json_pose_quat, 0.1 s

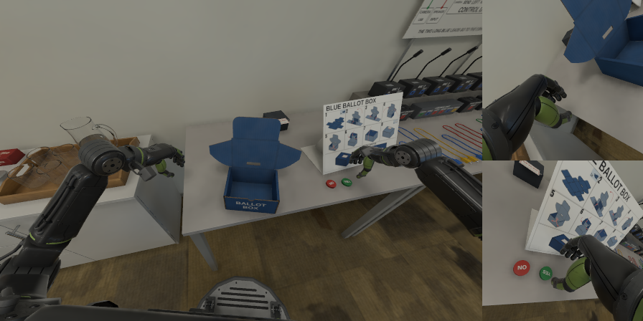R 545 -422 96, 5 0 -100, 100 -7 5, 55, tips 15 11 124, 21 82 125, 4 82 125, -12 82 122, -28 85 109. L 455 254 148, 17 -7 -98, -89 42 -19, 31, tips 15 -24 124, 21 -70 125, 4 -71 125, -13 -71 122, -28 -73 109. Base. Head 3 46. Camera 102 4 572, 69 4 -72, 6 -100 0
{"right": {"position": [0.545, -0.422, 0.096], "rotation": [0.016, 0.731, 0.682, 0.018], "gripper": 0.055, "thumb": [0.015, 0.011, 0.124], "index": [0.021, 0.082, 0.125], "middle": [0.004, 0.082, 0.125], "ring": [-0.012, 0.082, 0.122], "little": [-0.028, 0.085, 0.109]}, "left": {"position": [0.455, 0.254, 0.148], "rotation": [0.056, -0.534, 0.840, -0.076], "gripper": 0.031, "thumb": [0.015, -0.024, 0.124], "index": [0.021, -0.070, 0.125], "middle": [0.004, -0.071, 0.125], "ring": [-0.013, -0.071, 0.122], "little": [-0.028, -0.073, 0.109]}, "base": [0.000, 0.000, 0.000], "head": [0.060, 0.804]}

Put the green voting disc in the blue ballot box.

{"right": {"position": [0.544, -0.421, 0.093], "ring": [-0.012, 0.083, 0.122], "little": [-0.027, 0.084, 0.109]}, "left": {"thumb": [0.015, -0.025, 0.124], "middle": [0.004, -0.070, 0.125], "little": [-0.027, -0.073, 0.109]}}
